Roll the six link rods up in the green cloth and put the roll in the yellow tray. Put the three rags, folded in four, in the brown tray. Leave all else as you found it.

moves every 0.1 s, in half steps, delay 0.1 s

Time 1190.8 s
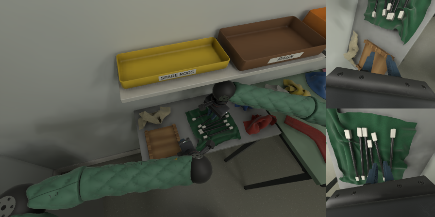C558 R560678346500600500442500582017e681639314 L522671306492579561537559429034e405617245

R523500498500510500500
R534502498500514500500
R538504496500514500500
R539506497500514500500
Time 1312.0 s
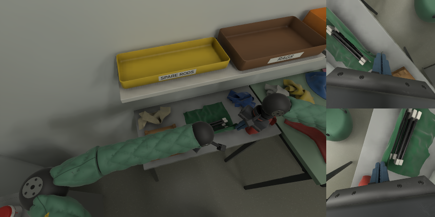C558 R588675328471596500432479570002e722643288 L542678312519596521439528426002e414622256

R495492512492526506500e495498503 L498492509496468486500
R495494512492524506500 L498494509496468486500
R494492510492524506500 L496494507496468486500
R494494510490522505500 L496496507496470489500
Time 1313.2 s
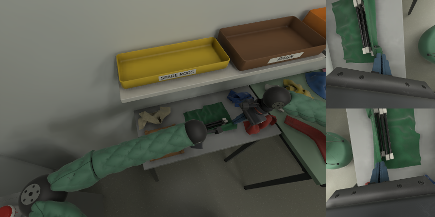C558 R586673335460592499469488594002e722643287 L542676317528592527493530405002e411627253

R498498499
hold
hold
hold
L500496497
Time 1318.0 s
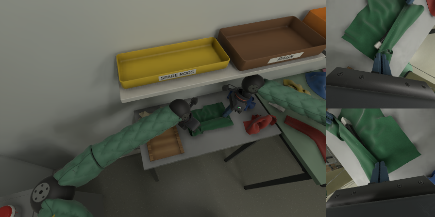C558 R579682349468592480520528594002e707647299 L537678331540591508562479424002e412636254

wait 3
R500496500501500498510
R500496500501500498507
hold
hold
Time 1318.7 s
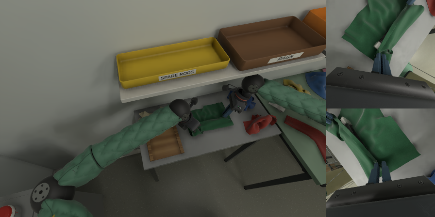C558 R580682350468593480520527594012e707647299 L537679331540591508562479424002e412636253

hold
hold
R498498499500500500508
hold
R500496500500500500505
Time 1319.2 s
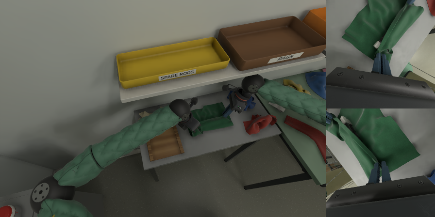C558 R580682350468593480521528594016e706647300 L537678331540591508562479424002e412636253

R500492503
R502488504502498501504
R503484505504498501500
R508478507506498502503
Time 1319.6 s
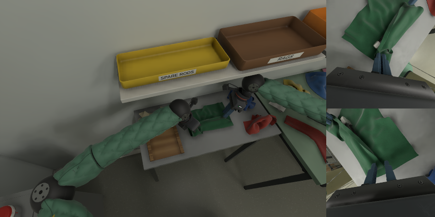C558 R580681351468593480520527594023e706646300 L537678331540591508562479424002e412636254

R509474508507496504500
R508474509509496505504
R506476508509496502500
R503480505506498502500
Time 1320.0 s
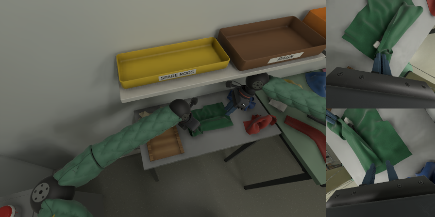C558 R582676353466593484517522596030e709645298 L537678331540591508562479424002e412636253

R502488501
R500494500
hold
hold
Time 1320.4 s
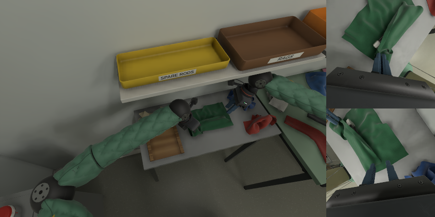C558 R582675354465593486516521596030e709644298 L537679331540591508562479424002e412636253

L498498499
L494500500500502500500
L493500502500504500500
L493500502503506500500
L493502502503506500500
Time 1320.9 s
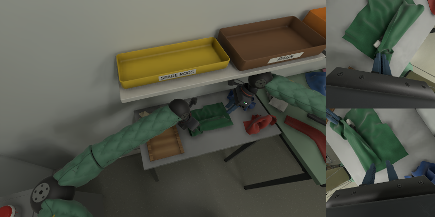C558 R582675354465593486516521596030e709644298 L536679332540591507560479423002e412636253

L490502502503506500500
L490502502500506500500e505504504
L492502503500506500500e505504504
L492500503503504500500e503504503
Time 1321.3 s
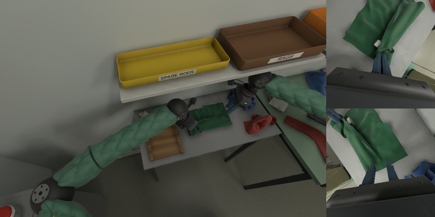C558 R582675354465593486516521596030e709644298 L534680332540591506557480420002e412636253

L493500502503504500500
hold
L497498500500502500500
hold
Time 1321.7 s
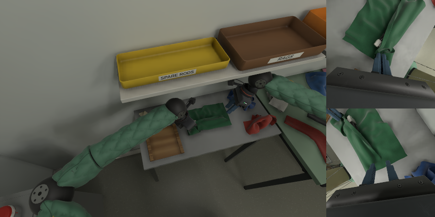C558 R582675354465593486516521596030e709644298 L533680333541591506555481419002e411636253

hold
hold
hold
hold
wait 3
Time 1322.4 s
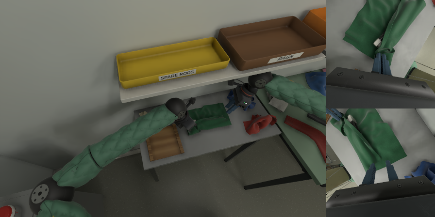C558 R582675354465593486516521596030e709644298 L533681333541591506555481418002e411636253

L498496499500500500510
L498496499500500500507
hold
L498498499
hold
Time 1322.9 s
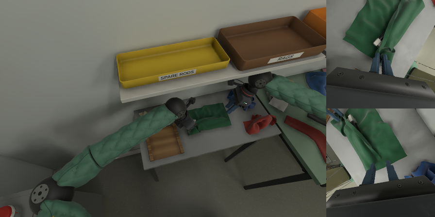C558 R582675354465593486516521596030e709644298 L533680333541591506555481418008e411636253

hold
L497496497500500500508
hold
L497496500500500500507
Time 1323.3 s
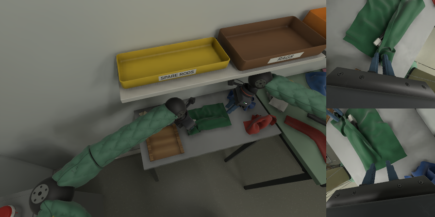C558 R582675354465593486516521596030e709644298 L533680333540591506555481418016e411636253

L497494500502500501500
L494490500504500501504
L490484499506498502500
L487480500506496505503
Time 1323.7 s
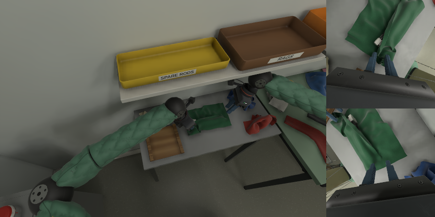C558 R582675354465593486516521596030e709644298 L532679334539592508555484418023e411635252

L486476501506496505500
L486476501506496505504
L487478500506496505500
L490480499506498505500
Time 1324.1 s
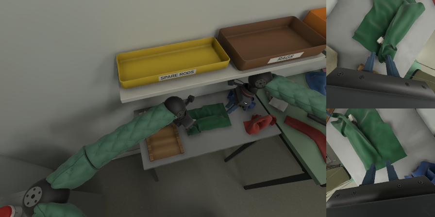C558 R582675354465593486516521596030e709644298 L529675334535593513558489419030e410632251

hold
hold
hold
hold
R499498502500506497500 L500498503499492502500
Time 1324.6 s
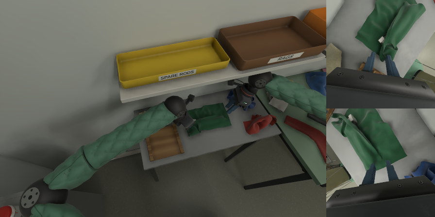C558 R582675354465593486516521596030e709644298 L529674335534593515558491419030e409631251

R496498505500514494500 L499498510497484503500
R496498507501522493500e489490509 L501500514496478505500
R495498509501526493500 L500502516493476505500
R496498510501528493500 L500502518493472505500e523492525
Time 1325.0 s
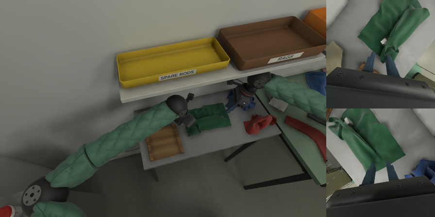C558 R582675355467594490528520594030e708642299 L529674337530594516568491427030e412630253

R494502510499530492500 L499502520493470505500e520492523
R494500513499532489500 L500502521495468506500e523492525
R494502513499534489503 L500504521493466508500e526494528
R495500515501536490500 L500502524492466506500e528492529
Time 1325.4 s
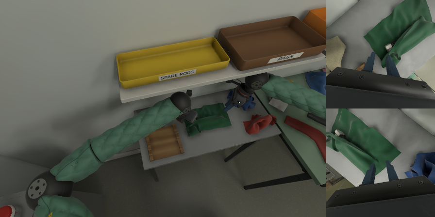C558 R581676358471596495546519587030e707641300 L529675341524596517581490442030e414628256

R497502513501538490500 L500504521492464506500
R497500513499538489500 L500502524492462506500
R495498515499538489500 L502502523492462506500
R494500513499536489500 L499504523492464506500
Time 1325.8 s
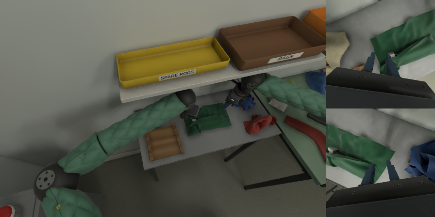C558 R580677362479598502571514569033e703639303 L529676347514598516594492468030e421625263

R495502512499536489500 L500504521492466506503
R495502512499534489500e467492519 L500504521493466508500
R495500512501532490500 L500502518493468508500
R496498510501530490500 L500500518493470505500
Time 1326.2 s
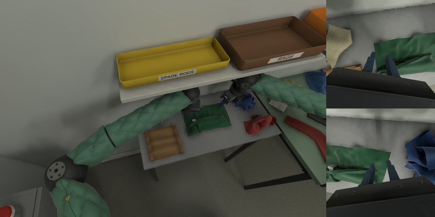C558 R580678365488599505587508548033e698637306 L530678352505599513600495493033e427623268

R496500507501530490500 L500502516493472505500
R496500507499526492500 L501502514496476505500
R496498507500522494500 L500500513496478505500
R499498504500518494500 L501500508497482503500
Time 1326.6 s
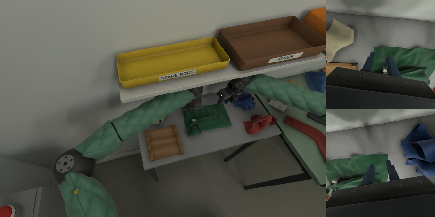C558 R579679367495600507596502529033e694636308 L530679356500600509599499513033e432623272

R499498502501514496500 L500498506497486503500e519500514
R497498500 L497498503499492502500
hold
hold
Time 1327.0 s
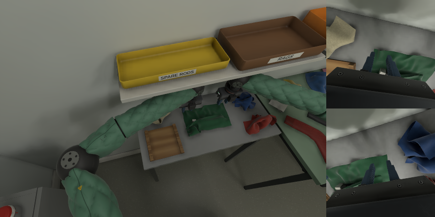C558 R579679368498600507598500521033e693636309 L530679357498600507598501522033e433622273

hold
R498496496500494500500 L501496496500506500500
R497496495500488500497 L503498497501514498497
R495496493500482500500 L504498495500520497500
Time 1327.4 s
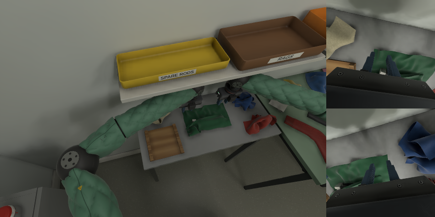C558 R579679368498600507597500526033e693636309 L530679357498600507599501517033e433622273

R495498493499478502500 L502498494500522497500
R495498493499474502500 L504496495501524498500
R495498493500474503496 L504498495501526498496
R494496492500472503500 L504498495500530497500
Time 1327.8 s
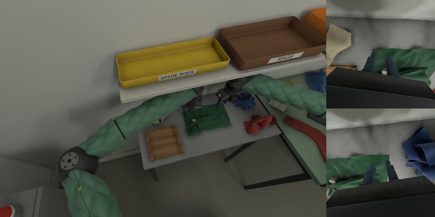C558 R578679367495600506591502542026e694637308 L531679357501600507600499500026e433623272

R495496493500470500500e495502503 L502498494500530497500e503508505
R495496493500466500500e495498503 L505496494501532498500
R495496490500466503497 L505496494501534498497
R495498490500464503500 L507498492500536497500
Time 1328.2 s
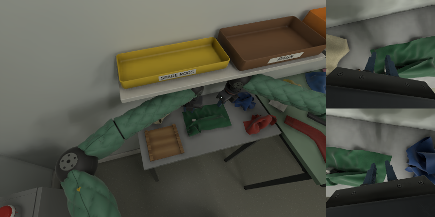C558 R577679365493600505579503562023e694636308 L532679356504600507597498477023e432623272

R495498490500464503500 L505498494500536497500
R494498492499464502500 L505498494500536497500
R495496490499464502496 L507498492500536497496
R494496489500462503500 L507498492500538497500e506510505
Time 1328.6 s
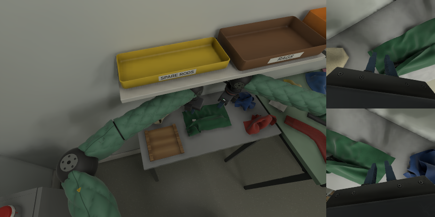C558 R576679364490600502560504580019e695637308 L534680355507600505588496452019e432625272

R494496489500462503500 L507498492500538497500e506506505
R495498490499462502500 L507496492500538497500
R495498490499464502496 L507498492503536497496
R495498490500464503500 L505498494503536497500
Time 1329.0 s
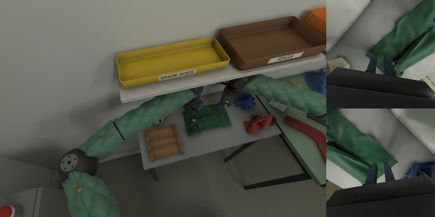C558 R575679362489599499539505592015e695638308 L535680354510599503574495433015e432625272

R495496490500466503500 L505498494500534497500
R495496490500466503500e490500505 L505496494500534497500
R495498490499468502497 L507498492500532497496
R495498490500470500500 L504498493501530498500
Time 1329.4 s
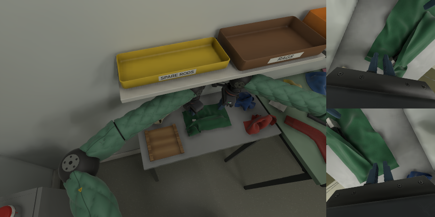C558 R575679361487599496514506599012e695638308 L537680353513599501554494416011e432627272

R495498490500472500500 L504498493501528498500
R497496492500472503500 L504498493500528497500
R495496493500476503497 L502498494500526497500
R497498495500478500500 L502498494501522498500
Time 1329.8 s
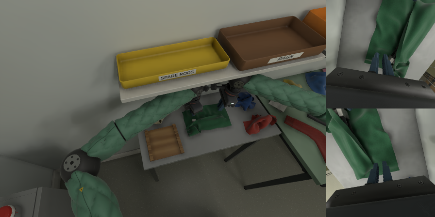C558 R574679359487599493492506600008e694638308 L538680352514599498534493406011e432629272

R495500493500480500500 L502498494500518500497e509504508
R498498493499484502500e489506504 L502498494500514500500
R498498493499488502500 L501498496500512500496e510510506
R498492496502492501500e492494503 L501494496501510498500
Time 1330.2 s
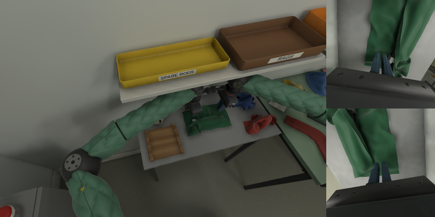C558 R574680359488599491481507598008e693640309 L538680351514599497524493403004e433628273

R498504493501496498503e490512505 Le507518504
R498506496500498500503 L498504499
R498500499500498500497 L500500500500500500500
R500510497 L500512494
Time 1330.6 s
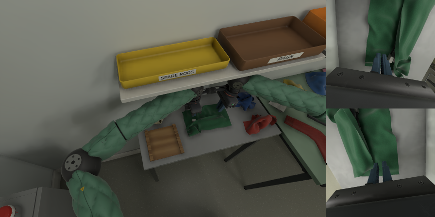C558 R574681358488599490478507597004e693639308 L538681351514599496521493402004e433629273

R498514499 L498516496
R498516499 L497516497
R500516497 L498516499
R498514496 L500512497
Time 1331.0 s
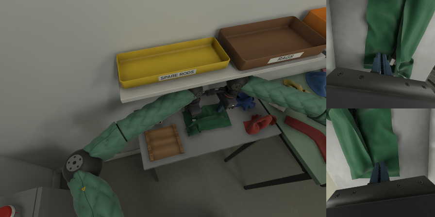C558 R574684358488599491478507597004e693640308 L538685351514599496521493402004e433631273

R498510496 L500510497
hold
hold
hold
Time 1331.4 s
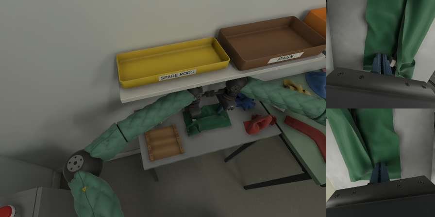C558 R574686358488599491478507597004e694641308 L538686351514599496521493402004e433632273

R498498499500500500505 L498502496500500500504
R500498497500500500507 L500502494500500500506
R500498494 L500502494
R501498493500500500504 L500502494498500499506
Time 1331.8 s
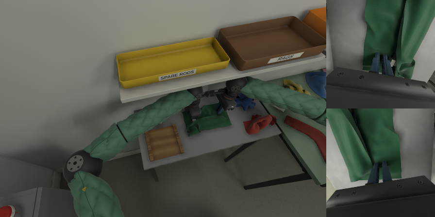C558 R574686358488599491478507597011e694641308 L538686350514599497521494402010e433632272

R501498493 L501502493
R501498493500502500504 L499502492500500500504
R501498493 L501502490
R501498493500500500503 L499502492498500499503
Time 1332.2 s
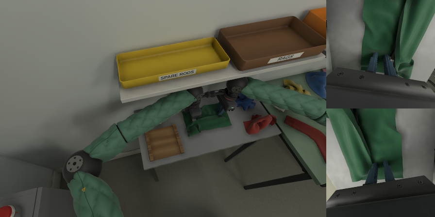C558 R574686356488599491478506597019e694642308 L539686349514599497521494402019e432632272

R499498492 L499502492498500499500
R499498492500500500503 L499502492500500500503
L499502492
R500498494500500500504 L501502493498500499504
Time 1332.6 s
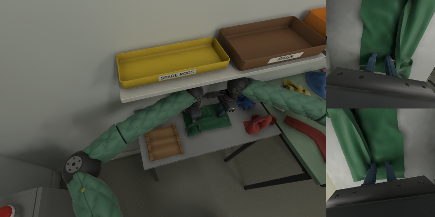C558 R574686355488599491478506597025e695642307 L539686348514599497521494402025e432632272

R501498493 L501502493
R501498493500500500503 L501502493498500499503
hold
hold
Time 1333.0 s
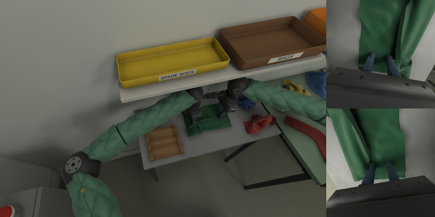C558 R574686355487599491478506597032e696642307 L539686347515599497521494402032e431632271

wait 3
R500498497500500500503 L500502494499500502503
R498498496500500500505 L500502494499500502506
R500498494 L501502493
hold
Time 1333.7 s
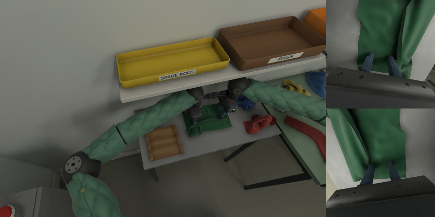C558 R574686354487599491478506597037e696642307 L539686347514599497521494402038e431632272

R500498494 L501502493
R500498494498500499504 L501502493498500499505
R500498494 L501502493
R500498494 L500502494498500499503e503502503
